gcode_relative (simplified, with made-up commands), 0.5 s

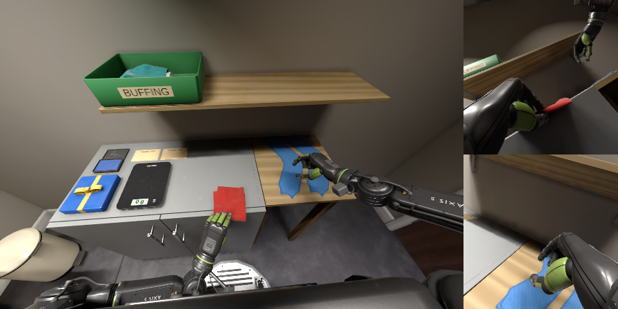R 425 -281 910, 35 43 -83, 90 10 43, 17, tips 15 25 124, 15 69 125, 6 43 74, -10 40 66, -21 39 60. L 310 -15 805, 81 -44 -38, -34 18 -92, 0, tips 15 -36 126, 16 -52 126, 6 -44 74, -10 -40 66, -21 -39 59. Base. Camera 98 -8 1381, 67 -5 -74, -8 -100 0

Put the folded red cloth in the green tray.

T1 G91 G1 X0.0 Y0.0 Z0.0 A0.0 B0.0 C0.0 S17.0
T2 G91 G1 X-2.7 Y-0.3 Z5.8
T2 M100 (thumb) -0.2 1.9 0.0
T2 M100 (index) -0.4 -1.8 0.3
T2 M100 (middle) 0.0 -0.1 -3.8
T2 M100 (ring) 0.1 0.1 -3.8
T2 M100 (little) 1.1 0.0 -2.8
